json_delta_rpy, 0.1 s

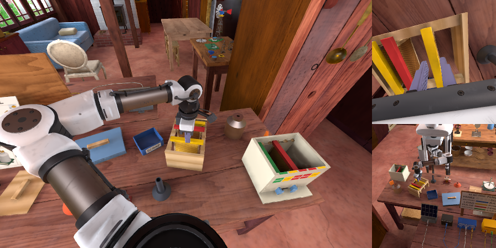R 637 -90 138, 0 0 -100, -95 32 0, 24. Base. Camera 251 -14 600, 70 -12 -70, -17 -99 0

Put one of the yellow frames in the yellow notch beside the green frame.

{"arm": {"position": {"x": -0.4, "y": 0.1, "z": -4.0}}}
